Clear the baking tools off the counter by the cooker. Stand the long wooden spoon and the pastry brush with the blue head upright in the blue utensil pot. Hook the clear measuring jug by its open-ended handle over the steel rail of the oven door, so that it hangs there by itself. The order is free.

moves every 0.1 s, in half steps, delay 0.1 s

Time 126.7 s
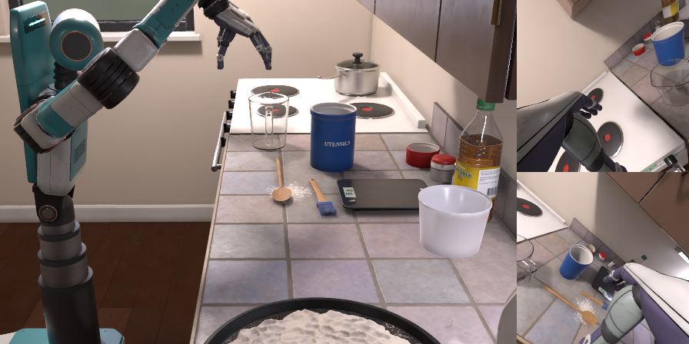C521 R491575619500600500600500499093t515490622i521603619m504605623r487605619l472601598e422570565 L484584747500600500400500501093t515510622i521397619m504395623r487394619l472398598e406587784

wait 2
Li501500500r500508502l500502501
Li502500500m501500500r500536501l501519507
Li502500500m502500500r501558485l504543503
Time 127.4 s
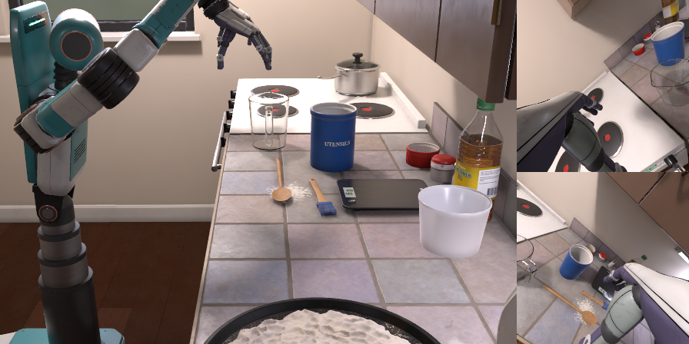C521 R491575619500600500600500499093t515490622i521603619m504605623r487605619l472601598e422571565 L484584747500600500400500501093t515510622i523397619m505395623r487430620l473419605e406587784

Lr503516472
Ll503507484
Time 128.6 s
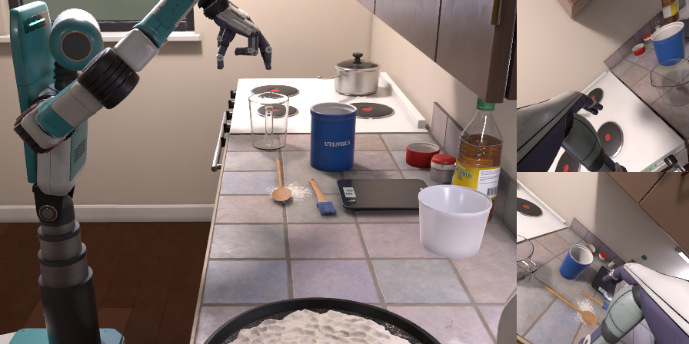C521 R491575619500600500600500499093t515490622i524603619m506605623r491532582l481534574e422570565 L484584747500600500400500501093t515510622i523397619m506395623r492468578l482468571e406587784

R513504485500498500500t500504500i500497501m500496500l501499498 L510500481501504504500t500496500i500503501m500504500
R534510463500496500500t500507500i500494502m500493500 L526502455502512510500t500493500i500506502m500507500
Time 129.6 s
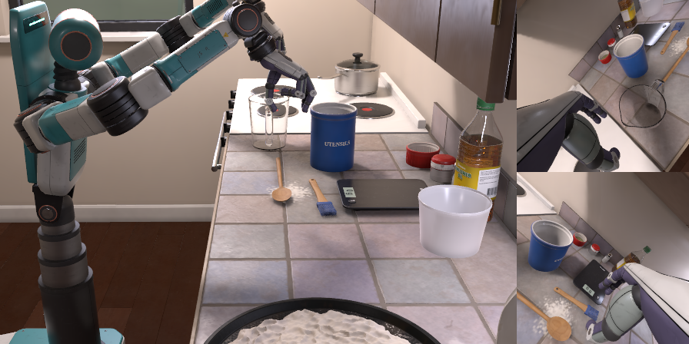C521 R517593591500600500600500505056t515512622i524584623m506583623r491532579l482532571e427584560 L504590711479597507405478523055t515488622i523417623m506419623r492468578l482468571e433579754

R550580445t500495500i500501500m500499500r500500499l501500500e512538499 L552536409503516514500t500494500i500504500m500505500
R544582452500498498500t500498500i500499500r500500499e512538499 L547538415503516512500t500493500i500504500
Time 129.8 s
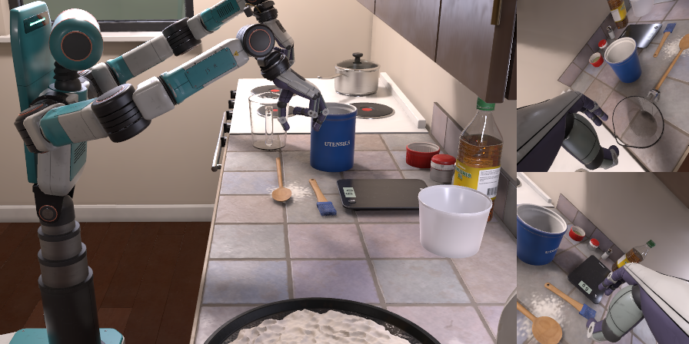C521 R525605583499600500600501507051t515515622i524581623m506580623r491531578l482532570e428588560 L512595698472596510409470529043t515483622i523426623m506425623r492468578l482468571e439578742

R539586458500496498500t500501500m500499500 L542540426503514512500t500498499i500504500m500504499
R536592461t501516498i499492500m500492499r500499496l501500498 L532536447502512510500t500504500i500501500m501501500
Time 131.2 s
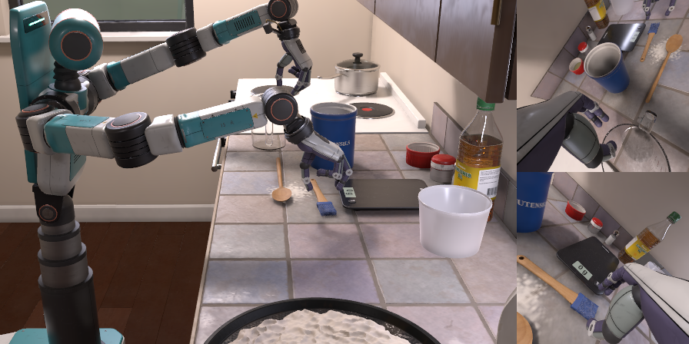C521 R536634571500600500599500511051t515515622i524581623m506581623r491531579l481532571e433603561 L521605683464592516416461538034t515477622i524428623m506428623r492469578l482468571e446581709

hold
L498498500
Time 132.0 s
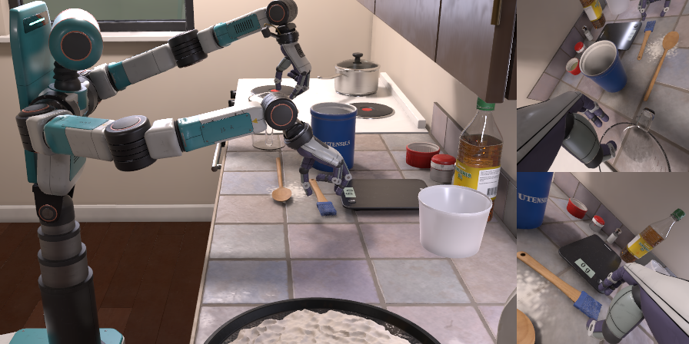C521 R536638572500600500599500510051t515515622i524581623m506581623r491531579l481532571e432604560 L520608683465592517418461541034t515477622i524428623m506428623r492469578l482468571e447583714

R499520502
hold
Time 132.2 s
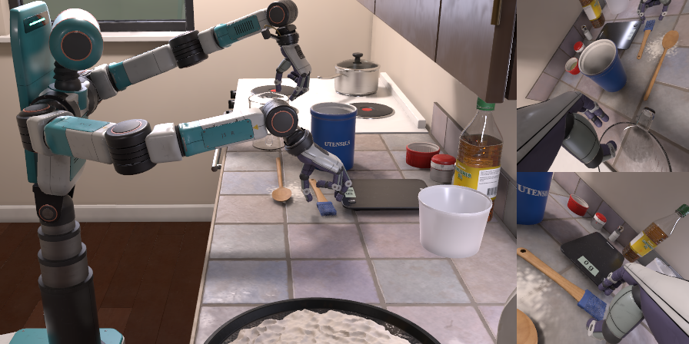C521 R536641572500600500600500510051t515515622i524581623m506581623r491531579l481532571e432606560 L520608683465592517418461541034t515477622i524428623m506428623r492469578l482468571e447583715

hold
R499508502e500496498 L498518500
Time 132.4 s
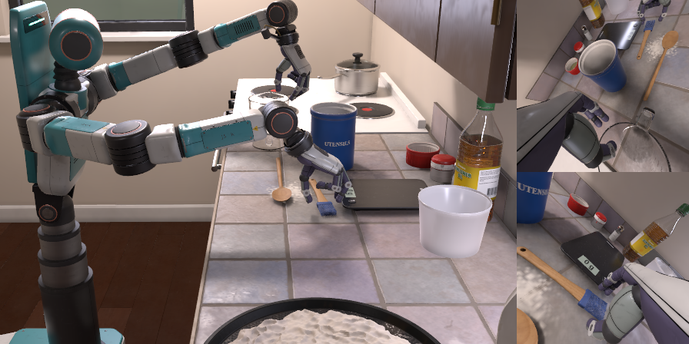C521 R536642572500600500600500510051t515515622i524581623m506581623r491531579l481532571e432607560 L520608683465592517418461541034t515477622i524428623m506428623r492469578l482468571e447583715

R498516500 L498538500
R498518500 L500548502
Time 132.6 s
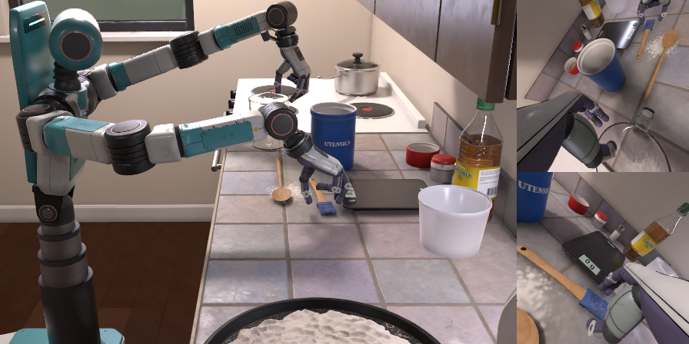C521 R536642572500600500600500510051t515515622i524581623m506581623r491531579l481532571e432606560 L520610683465592517418461541034t515477622i524428623m506428623r492469578l482468571e447584716

R498516500 L500544500
R498514499 L498536499
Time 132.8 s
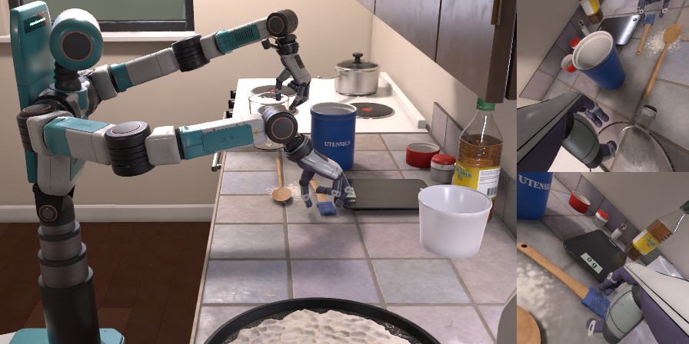C521 R536645572500600500600500510051t515515622i524581623m506581623r491531579l481532571e432607559 L520616683465592517418461541034t515477622i524428623m506428623r492469578l482468571e448587720

R496512499 L498524500
R496510499 L500512502
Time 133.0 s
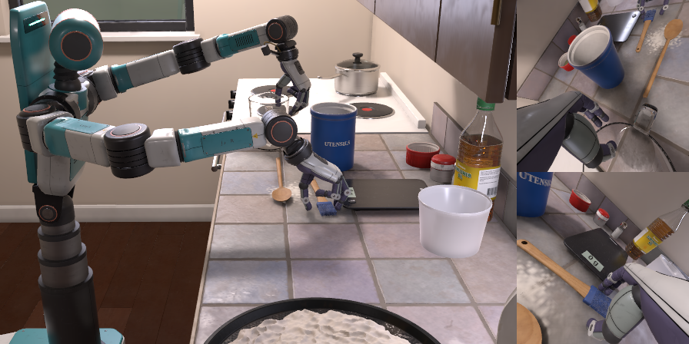C521 R536647572500600500600500510051t515515622i524581623m506581623r491531579l481532571e431608559 L520620683465592517417461541034t515477622i524428623m506428623r492469578l482468571e449590723

R498506499
R498506500
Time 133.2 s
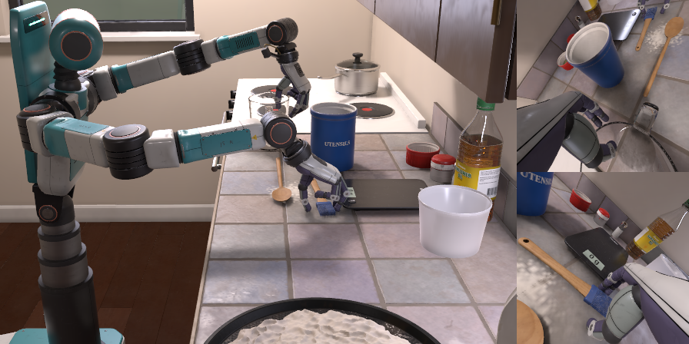C521 R536647572500600500600500510051t516515622i524581623m506581623r491531579l481532571e431608558 L520621683465592517417461541034t515477622i524428623m506428623r492469578l482468571e449591723

Rt499499500
Rt499498500
hold
Rt499500500m500499500 Lt500498500i500501500m500501500
Rt500503500i500497500m500495500 Lt500495500i500504500m500505500
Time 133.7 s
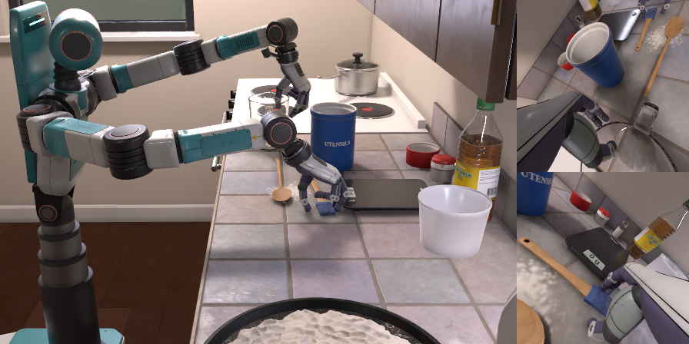C521 R536647572500600500600500510051t515515622i524581623m506581623r491531579l481532571e431608558 L520621683465592517418461541034t515477622i524428623m506428623r492469578l482468571e449591723

R500502500 Lt500495500
Rm500495500 Lt500495500i500504500m500505500
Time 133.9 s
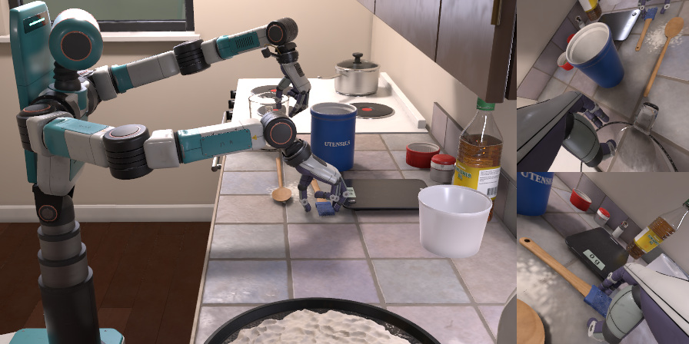C521 R535647572500600500600500510050t515515622i524581623m506580623r491531579l481532571e431608558 L520621683465592517418461541031t515475622i524429623m506429623r492469578l482468571e449591723

R500502500t500503500i500497500m500495500 Lt500496500i500504500m500505500
Ri500496500 Lt500496500i500504500m500505500
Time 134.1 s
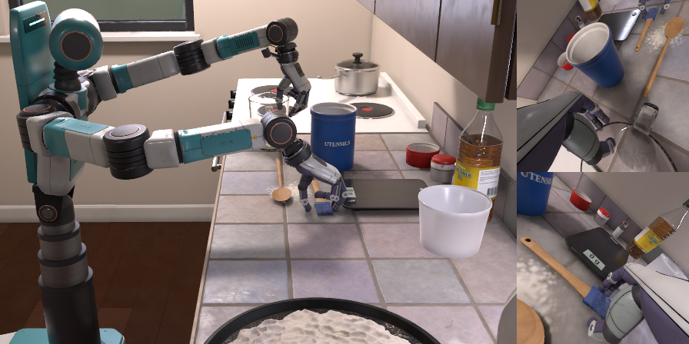C521 R536647572500600500600500510046t515516622i524578623m506576623r491531579l481532571e431608558 L520621683465592517418461541023t515471622i524432623m506433623r492469578l482468571e449591723

Rt500503500i500495500m500495500 Lt500496500i500504500m500505500
Rt500504500i500493500m500495500 Lt500496500i500504500m500505500
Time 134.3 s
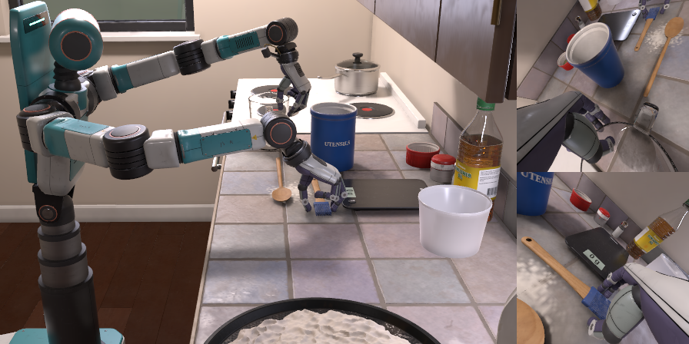C521 R535647572500600500600500510043t515517622i524576623m506573623r491531579l481532571e431608558 L520621683465592517418461541018t515469622i524435623m506437623r492469578l482468571e449591723

Ri500493500m500495500 Lt500496500i500505499m500505500
Rt500505500i500493500m500495500 Lt499496500i500504499m500505500
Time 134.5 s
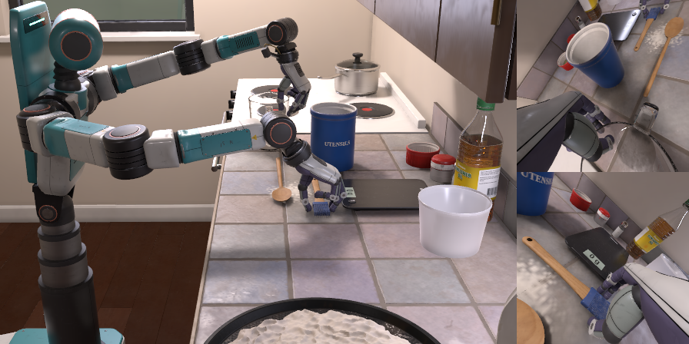C521 R535647572500600500600500510038t515517622i524572623m506570623r491531579l481532571e431608558 L520621683465592517418461541013t516466622i524437623m506440623r492469578l482468571e449591723

Rt500505500i500493500m500495500 Lt499496500i500503499m500505500
Rt500502500i500497500m500495500 Lt500496500i500501500m500501500
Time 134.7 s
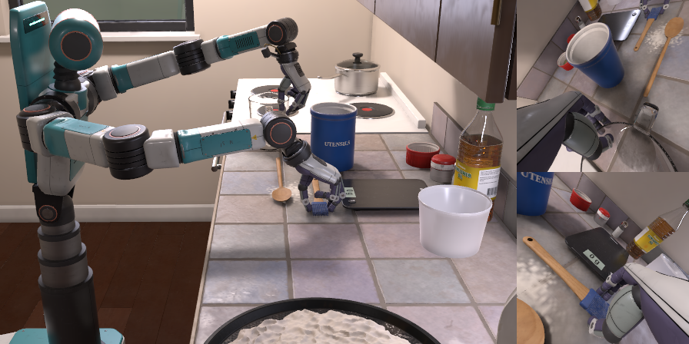C521 R535647572500600500600500510035t515518622i524568623m506567623r491531579l481532571e431608558 L520621683465592517417461541008t515464622i524441622m506442623r492469578l482468571e449591723

Rt500501500m500495500 Lt500495500i500499501m500499500
Rt501510499i499493499m500497499r500500499l501500499 Lt500495500
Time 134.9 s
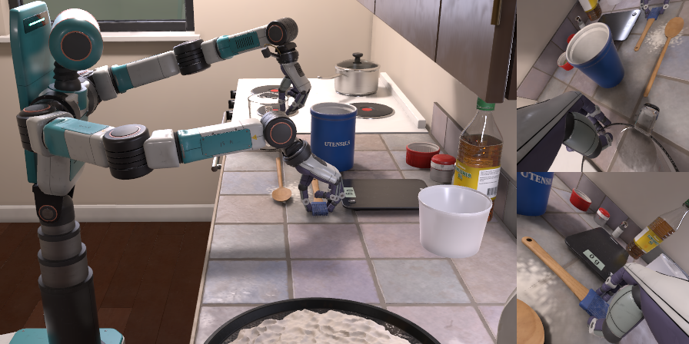C521 R536647572500600500600500510034t515518622i524567624m506565623r491531579l481532571e431608558 L520621683465592517418461541005t515462622i524441622m506444623r492469578l482468571e449591723

Rt502522494i499487497m499492496r500499496l501500497 Lt500495500i500501500
Rt503533490i498483496m499487494l502499496 Lt500500499i500505499
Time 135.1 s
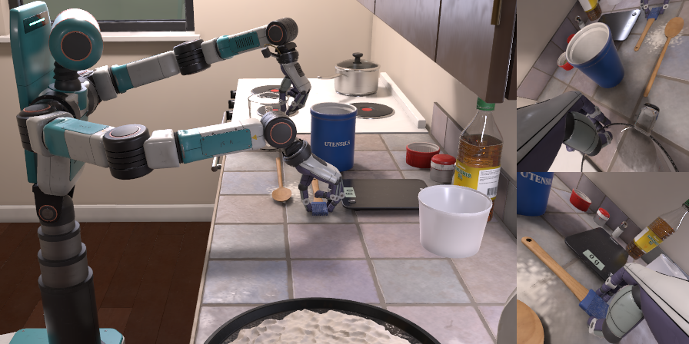C521 R536647572500600500600500510032t515518622i524566623m506565623r491531578l482532570e431608558 L520621683465592517418461541004t515459622i524440622m506442623r492469578l482468571e449591723

Rt503533489i498483495m499487494r500499496l502499496
R500498500t503533489i497482495m500486494r500499496l502500496 L500494500i500505499
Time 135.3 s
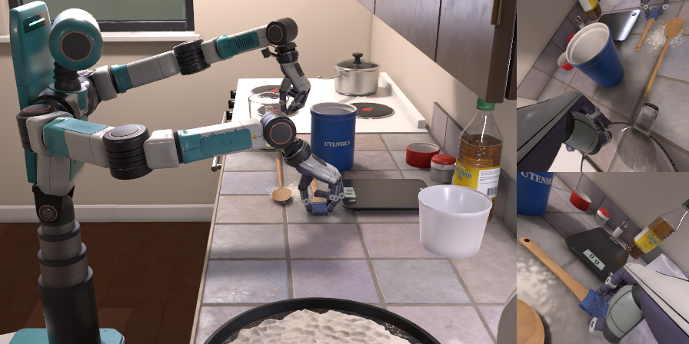C521 R535647572500600500600500510030t515519622i524565623m506564622r491531576l482531567e431608558 L520621683465592517418461541002t515459622i524443622m506442623r492469578l482468571e449591723

R500492500r500499496l502500496 L498488500t500497499i499502499m500502499
R500478500m499486494r500499496l501499496 L492482508500494500500t502485494i498506498m500508496r500500497l501500498e493484512
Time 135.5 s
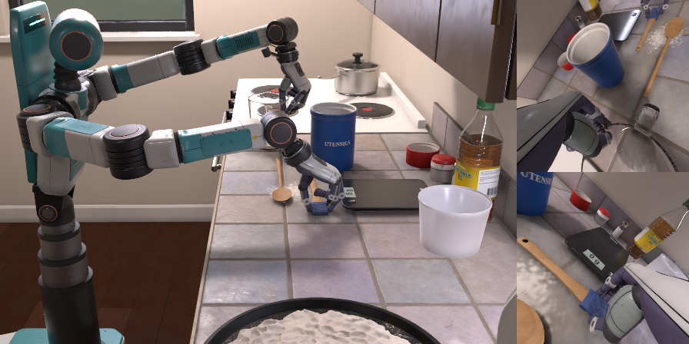C521 R536647572500600500600500510030t515519622i524565623m507564622r491530574l483531564e431608558 L520620683465592517418461541002t515460622i524445621m506442623r492469578l482468571e449591723

R498464500r500499496l501499496 L480480521500486500500t504475488i497511496m499513494r500501496l502501496
R499442502497498497500 L467482543500472500500t504472485i497514495m499514493r500501496
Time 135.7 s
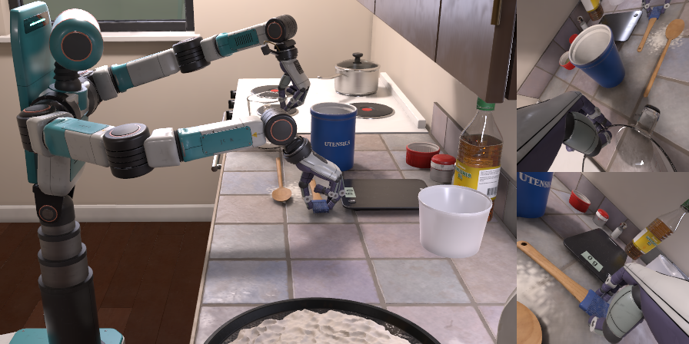C521 R536644572500600500600500510030t514519622i524565623m506564622r491529572l484530562e431608558 L519619684464592516416461538000t515458621i524445621m506444622r492469577l482468569e448589724

R499420502490496494500r500499496l500500497 L453484563500458500500r500501496l502501496
R497400503485492489500 L437484581500452502500m500512494r500501496l502501496
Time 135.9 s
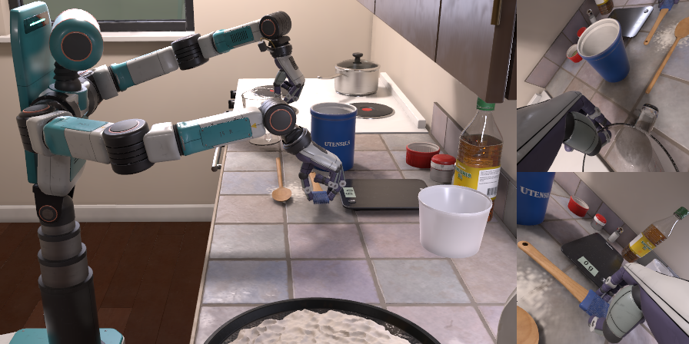C521 R536640572501600499599499510030t514519622i524565623m506564622r492529570l484530560e431606559 L516617687463592513413461531000t515457621i524445621m505445622r492470575l483469567e447588731

R495388505480490484500r500499496e492448500 L427486590499454502500m500511494r500501496l501501496
R495384505477490483500r500500496l500501499 L426488594499456502500r500501496l501501496
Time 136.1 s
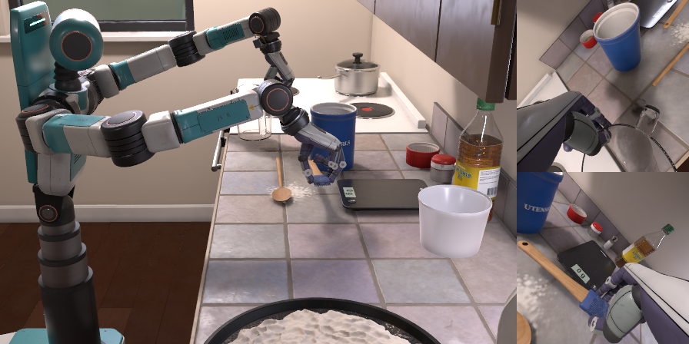C521 R536626572506599492599495514030t514519622i524565623m506564622r492528568l483530558e431601559 L507616698461592504409461511000t515458621i524446621m505446622r492470573l483470564e443588743

R496382507475488481500 L424490594499456502500r500501496l501500497e439498597
R500386516473486480500 L424492594499458502500r500501496l501500497
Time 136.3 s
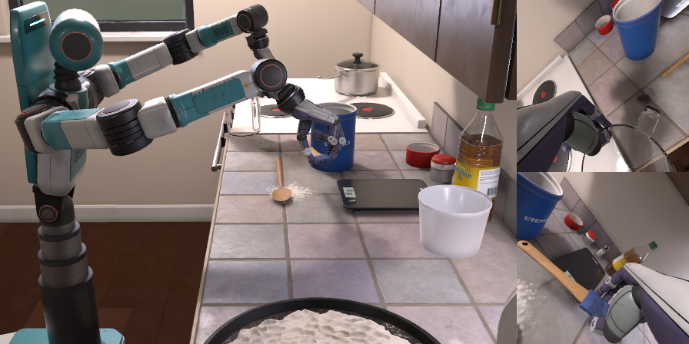C521 R536613572513598483598490519030t514519622i524565623m506564622r492528566l483531557e430595559 L499615709461592497408461496000t515458621i524446621m505446622r492471570l484470561e437589755

R501388529473488480500t505533488r500500497 L424492594501460504500r500501496
R505396548473488480500 L424494594501462504500
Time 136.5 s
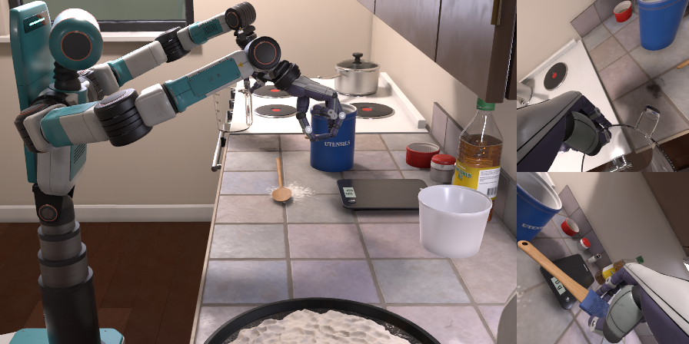C521 R536601574522594474596485525030t514519622i524565623m506564622r492528566l483531557e429590560 L491614719462592491410461481000t515458621i524446621m505446622r492472568l484470560e429589766

R511404563472486478500 L424496594499462502500r500500496l500499499
R514414575472486478500e507456537 L424496596499462502500
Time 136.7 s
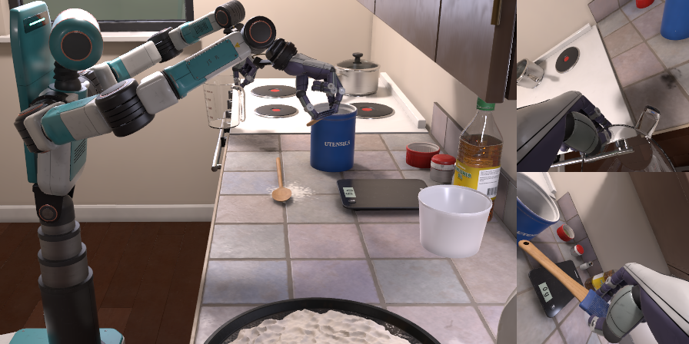C521 R537592578528590467594482530030t515520622i524565623m506564622r492528565l483531557e430586563 L485614726463592487413460471000t515458621i524446621m505446622r492472567l484470559e421590774

R514422583470486478500e510460543 L424496596499460504500
R516432591470486478500e516468548 L424498594501458504500
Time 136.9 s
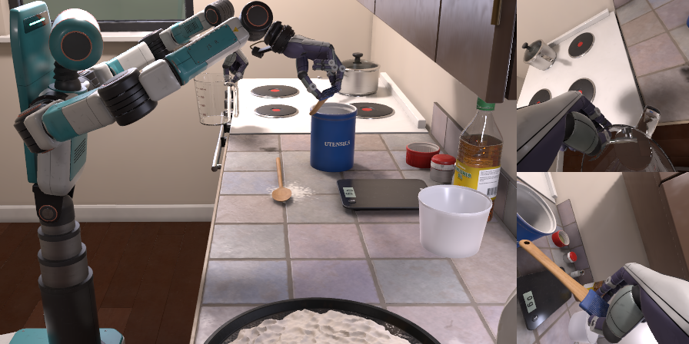C521 R539580588540582458589477539030t515520622i524566623m506564622r492528565l483531557e431581567 L474614739465592479420460456000t515458621i524446621m505446622r492472565l483469558e412593782

R519442596470486476500 L424500592500458502500
R517454586472486478500 L433502582499462502500
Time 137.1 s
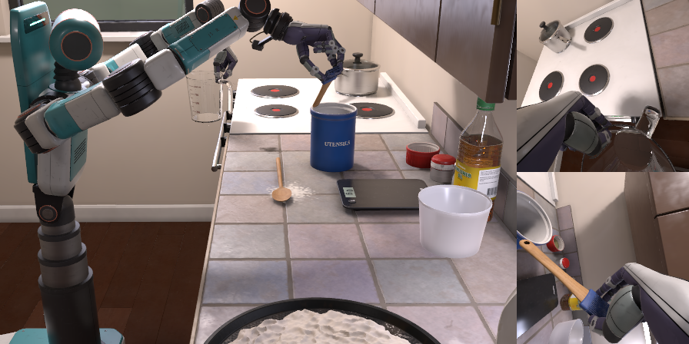C521 R542573598548573451585475547030t515520622i524566623m506564622r492528565l483531557e432577573 L466614749469591474428459443000t515458621i524446621m505446622r492472565l483469557e403596788

R513470573477488483500 L446502566499468502500e436508524
R515480562480490484500 L454502556501474504500e438494517
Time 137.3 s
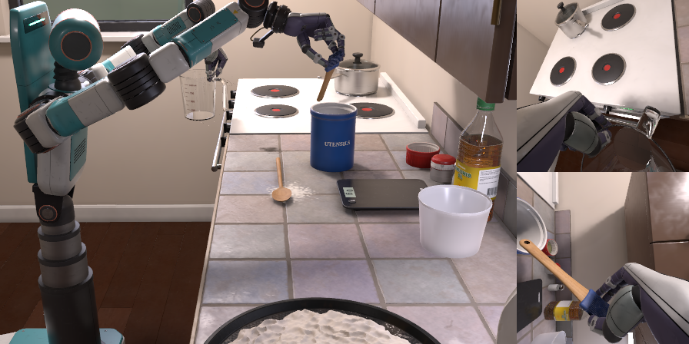C521 R544568607556563447580474554030t515520622i524566623m506564622r492528565l483531557e434575578 L459615758473591469437459434000t515458621i524446621m505446622r492472565l483469557e395599792

R513484563477488483500 L455512554500474502500e442508516
R512490575470486476500 L458542555500470502500e443534518
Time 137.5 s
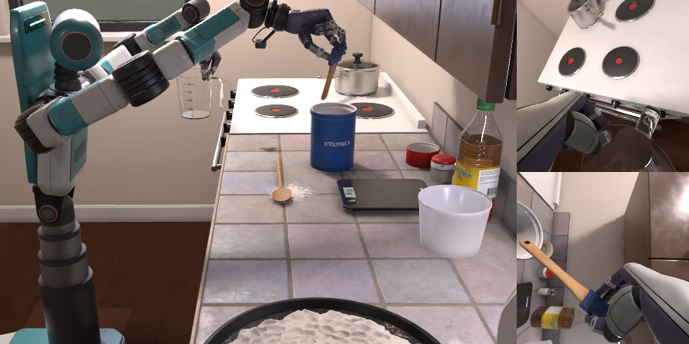C521 R546566614562555444577474559030t515520622i524566623m506564622r492528565l483531557e436575582 L454615763475591467444459428000t515458621i524446621m505446622r492472565l483469557e388598794

R514498575467484475500 L468572547500472502500
R511506555475486481500 L487596524499480502500
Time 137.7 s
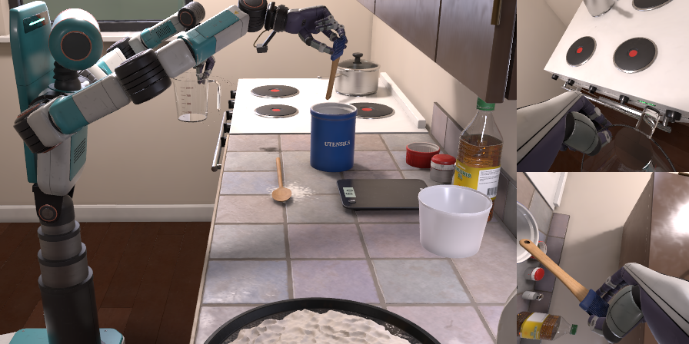C521 R547564623570542442571474566030t515520622i524566623m506564622r492528565l483531557e437574584 L450621769479591464453458422000t515458621i524446621m505446622r492472565l483469557e381602796

R507508529485492487500 L503610505500488500500
R502504510492496494500 L508614498500492500500
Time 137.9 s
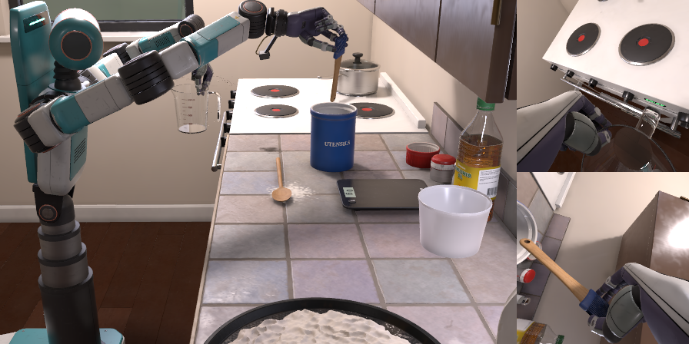C521 R548564627574535442567476570030t515520622i524566623m506564622r492528565l483531557e438575586 L449630771480591462458458420000t515458621i524446621m505446622r492472565l483469557e377607797

R499500502t503532489i498481495r500501498 L506604501
L504580501
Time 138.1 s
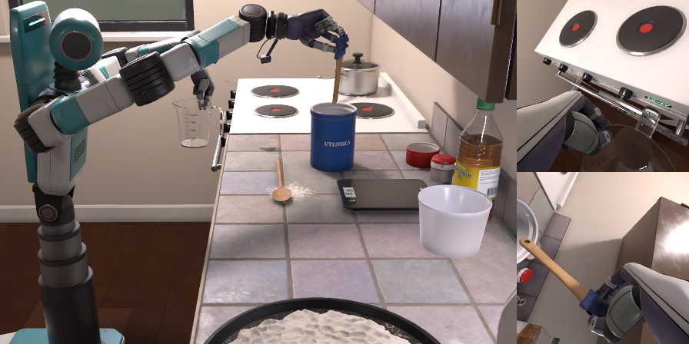C521 R549565629576530442565477572030t515520622i524566623m506564622r492528565l483531557e438576586 L451646771481591462461458418000t515458621i524446621m505446622r492472565l483469557e374610798

L502550500
L500520500
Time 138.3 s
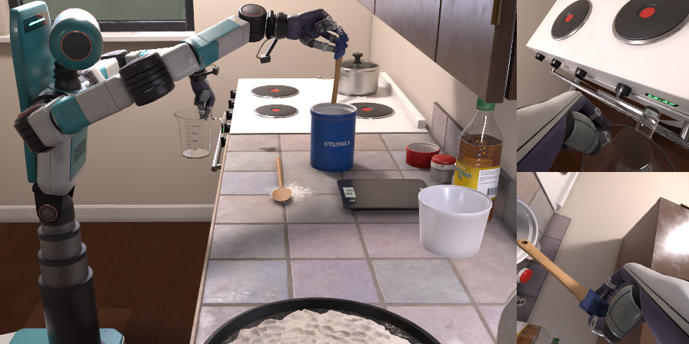C521 R549565629576530442565477572030t515520622i525565623m506564623r492529564l483531557e438576586 L451654771481591462461458418000t515458621i524446621m505446622r492472565l483469557e373612798

hold
hold
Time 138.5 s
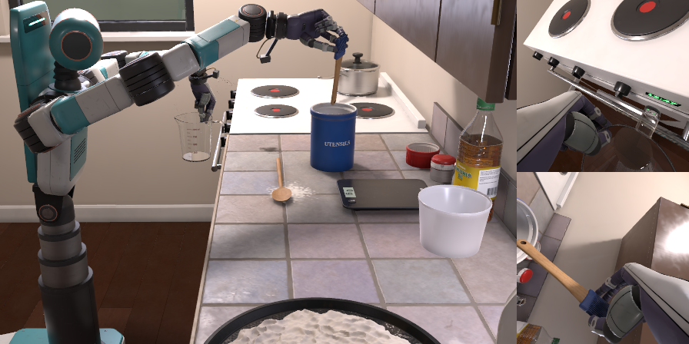C521 R549565629576531442565476572030t514520622i525565623m506564623r492529564l483531557e438576586 L451655771482591462461458418000t515458621i524446621m505446622r492472565l483469557e373612798

hold
hold
hold
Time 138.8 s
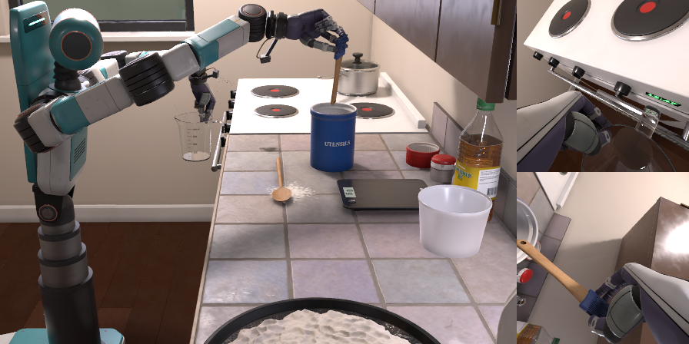C521 R549565629576531442565476572030t514520622i525565623m506564623r492529564l483531557e438576586 L451655771482591462461458418000t515458621i524446621m505446622r492472565l483469557e373612798

R500498498
hold
Lt504472484m500510495r499499498l500500499
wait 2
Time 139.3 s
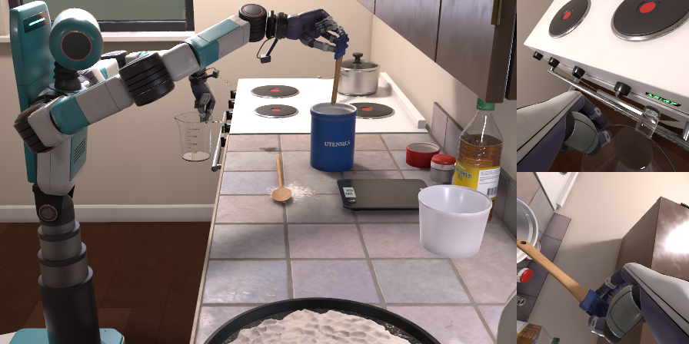C521 R549565628576531442565476572030t514520622i525565623m506564623r492529564l483531557e438576586 L451655771482591462461458418000t515458621i524446621m506446622r492472565l483469557e373612798

R513530521490500502500t505533488 L498520499
R527564545479500505500 L498542499498498499500
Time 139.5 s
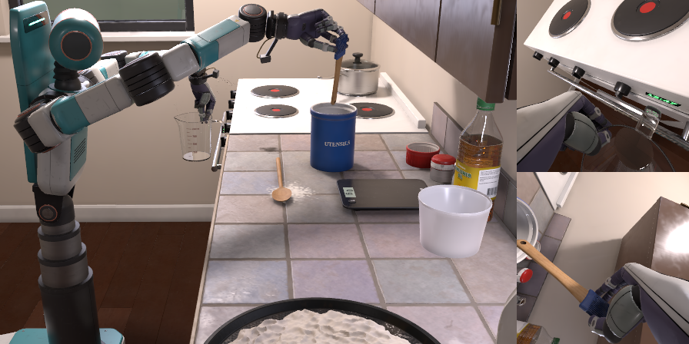C521 R549565628576531442565476572030t514520622i525565623m506564623r492529564l483531557e438576586 L451655771482591462461458418000t515457621i524446621m506445622r492471564l483469556e373612798

R531584552474500504500e523524546 L500552500
R523586544472498505500e520522538 L498550500498498499500
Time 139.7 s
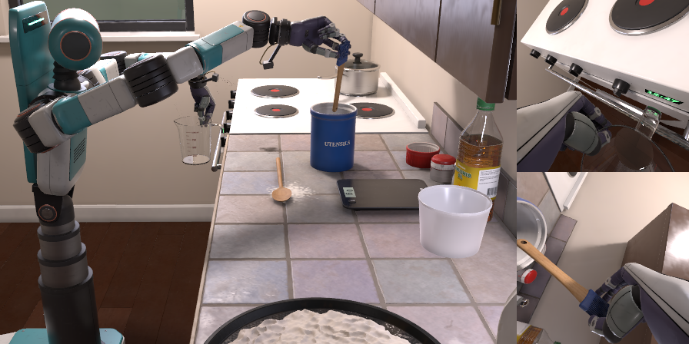C521 R551570631575529441565481573030t515520622i525565623m506564623r492529564l483531557e441578591 L451658771482591462461458418000t515457621i524446621m506445622r492471564l483469556e372613798

R515586529472498505500e517526529 L493558498499498496500
R514588523475498506500 L494568499498498492500
